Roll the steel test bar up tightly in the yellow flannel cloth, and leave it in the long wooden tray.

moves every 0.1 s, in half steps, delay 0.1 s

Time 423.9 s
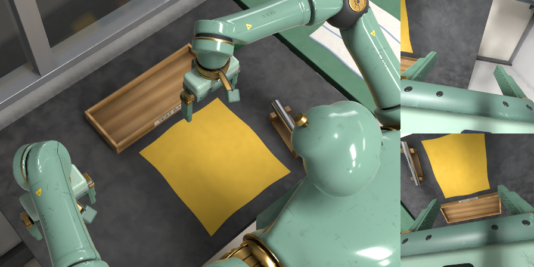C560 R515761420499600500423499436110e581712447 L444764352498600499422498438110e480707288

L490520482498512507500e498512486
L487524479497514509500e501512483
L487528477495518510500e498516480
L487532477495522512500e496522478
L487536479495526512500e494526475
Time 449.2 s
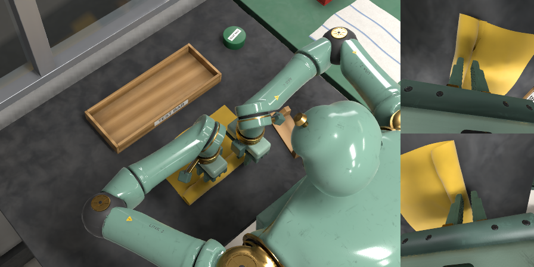C560 R541835424500600500567500426016e596773470 L516832406500600500433500575016e462772358

R500504500 L525512472
R497504503 L506524492
R486504517 L486520515
R473504529 L473508529
R469506537 L469502535
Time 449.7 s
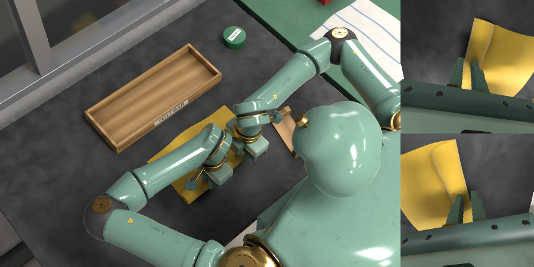C560 R539834426499600500567501426016e596772470 L517835405500600500433500574016e463774357

R467506537 L467502537
R469506537 L467500537
R471506534 L469496535
R482502522 L482486522
L497476505
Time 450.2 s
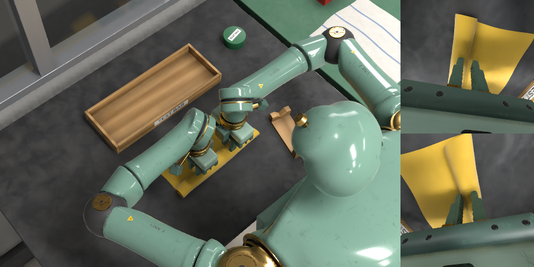C560 R531835435500600500567500426016e594771470 L509834414501600500433501574016e463772358

L519480480
R500502500 L535494462
R500490500 L525514472
R503478497 L509526489
R519480480 L501520498
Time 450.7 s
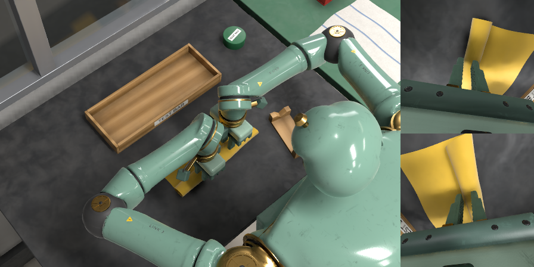C560 R531832435500600500567500426016e594770470 L514834409500600500433500574016e463774357

R533494465
R527514473
R508526491 L499502502
R487518512 L486502515
R473506527 L473500529
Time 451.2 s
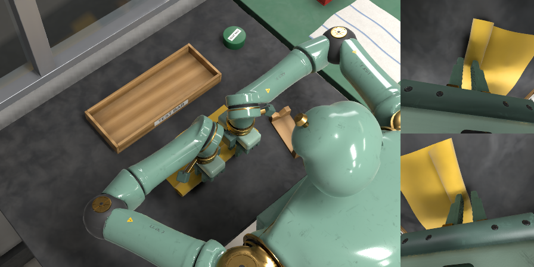C560 R535835431500600500567500426016e595772470 L513835410500600500433500574016e463774358

R467504535 L467500537
R467506537 L467502537
R469506537 L467500535
R473504533 L470500532
R482490522 L481502520
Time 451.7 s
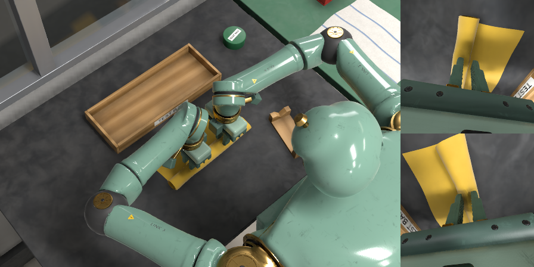C560 R526835440500600500567500426017e592771469 L504835419501600500433501574016e464772360

R495478506 L494502508
R519480480
R535494462 L501500498
R525514472 L501488498
R510524491 L505476496
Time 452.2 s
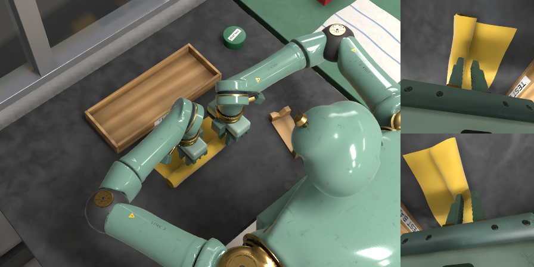C560 R530833436499600500567500426016e593770470 L503834420501600500433501574016e464772360

R501518498 L519480480
L535494462
L527514471
R499506502 L506526492
R486506517 L488520514500500500500
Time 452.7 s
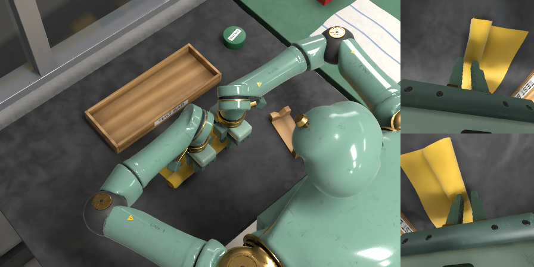C560 R530834436499600500567501426016e594771470 L508834415500600500433500574016e463773358

R473506529 L475508528
R469506537 L469502535
R469506537 L467500535
R469506536 L467498537
R471504534 L471500534
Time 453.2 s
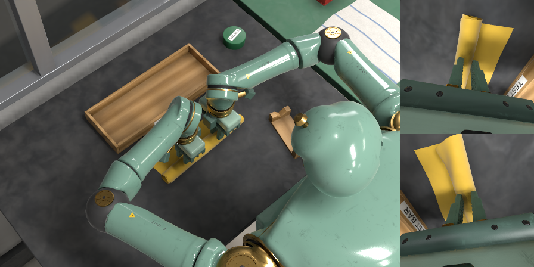C560 R523835445500600500567500426017e590770468 L500835424501600500433501574016e464772361

R480502523 L481502520
L492502507
hold
hold
L500502500
hold
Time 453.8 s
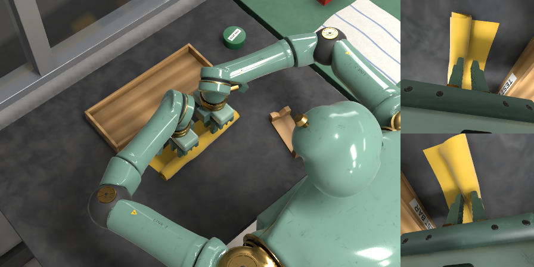C560 R520834447500600500567500426016e588770468 L498835426501600500433500574015e465771362

hold
hold
hold
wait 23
L502488499
L505476496
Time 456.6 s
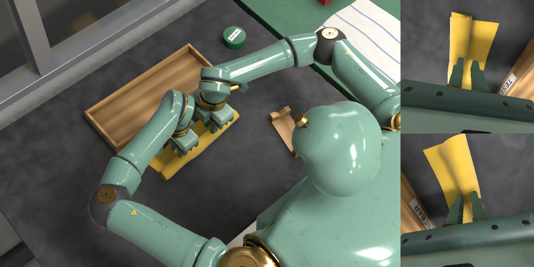C560 R520834447500600500567500426016e588770468 L498834426500600500433500574016e465771362

L524480476500494500500e491484490
R501504502 L543496456500492500500
R501492502 L531514465500494500500
R504482499 L510524486
R519482482500496500500 L501518498
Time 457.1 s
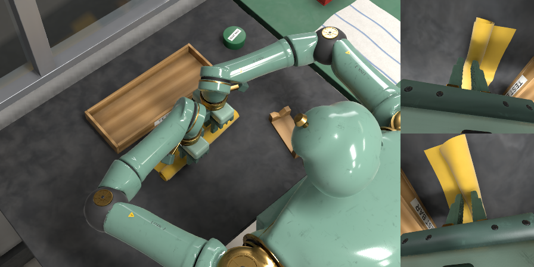C560 R520832447500600500567500426016e589769468 L504834420500600500430500571016e463771360

R533494465500492500500 L502506499
R525512472
R506526492 L499502502
R486520515 L484502515
R473506529 L471502530
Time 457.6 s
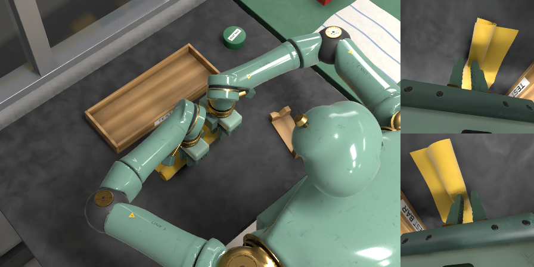C560 R523834444499600500569501428016e590770469 L503835421500600500430500571015e464771360

R467508535 L465502536
R465508536 L465502536
R467508535 L467500535
R470502532500498500500 L468500533
R480490523 L479502521
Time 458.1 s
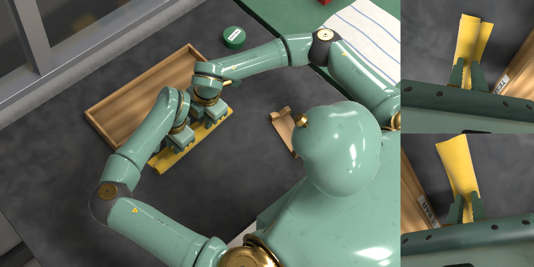C560 R515834453500600500570500428016e584769466 L494835430501600500430501571015e466770364

R495480506 L492502509
R521480479
R540492461 L502498499
R531512470 L502486499
R511526488 L505476494
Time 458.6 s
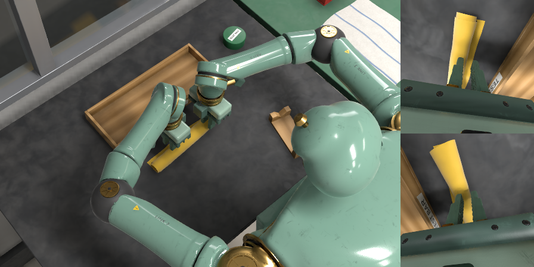C560 R519833448499600500570500429016e588769468 L493834431501600500430500571016e466770365

R501520498 L522482477
L540494459
L532514467
R497502503 L508526491
R484502517 L486520515
